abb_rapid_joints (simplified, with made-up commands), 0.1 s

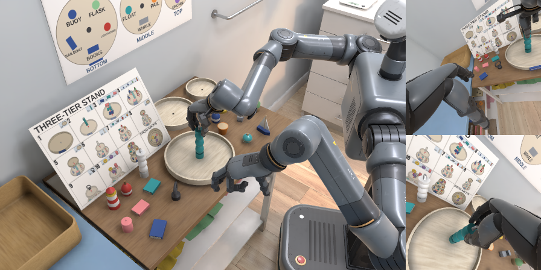R joints 99 13 -80 75 67 -102 116, 600 122 151, -1 0 -100, 79 -61 0, 26, tips 18 24 124, 25 66 125, 6 66 124, -13 42 58. L joints -8 73 47 129 82 -97 24, 423 434 265, 0 0 -100, -100 0 0, 96, tips 17 13 122, 29 -106 123, 6 -107 125, -13 -40 67. Torso joints 542. Base. Camera 393 1018 970, 16 -72 -68, -98 -21 0
T_ROB_R: MoveAbsJ [99.2,13.0,-80.0,74.7,66.9,-101.8,116.4], v10, fine, tool0;
T_ROB_R: g_MoveTo 26.0;
T_ROB_R: Set_thumb [17.7,23.6,124.0];
T_ROB_R: Set_index [25.3,66.5,124.6];
T_ROB_R: Set_middle [5.6,65.9,124.4];
T_ROB_R: Set_ring [-13.4,41.5,57.5];
T_ROB_L: MoveAbsJ [-8.3,72.7,46.9,128.9,82.4,-97.4,24.1], v10, fine, tool0;
T_ROB_L: g_MoveTo 96.0;
T_ROB_L: Set_thumb [16.8,13.0,121.8];
T_ROB_L: Set_index [29.1,-106.0,123.5];
T_ROB_L: Set_middle [5.6,-107.0,124.6];
T_ROB_L: Set_ring [-13.1,-40.0,66.9];
Set_torso [542.2];
Set_base [0.0,0.0,0.0];

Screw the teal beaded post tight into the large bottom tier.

T_ROB_R: MoveAbsJ [97.7,18.1,-80.1,82.1,63.8,-95.7,107.9], v300, fine, tool0;
T_ROB_R: g_MoveTo 29.5;
T_ROB_R: Set_thumb [17.1,22.6,123.5];
T_ROB_R: Set_index [25.3,69.4,124.6];
T_ROB_R: Set_middle [5.6,68.2,124.5];
T_ROB_R: Set_ring [-13.3,41.6,56.9];
T_ROB_L: MoveAbsJ [-8.3,72.8,46.9,128.9,82.4,-97.5,24.2], v10, fine, tool0;
T_ROB_L: Set_thumb [16.9,12.7,121.9];
T_ROB_L: Set_ring [-13.0,-40.0,66.7];
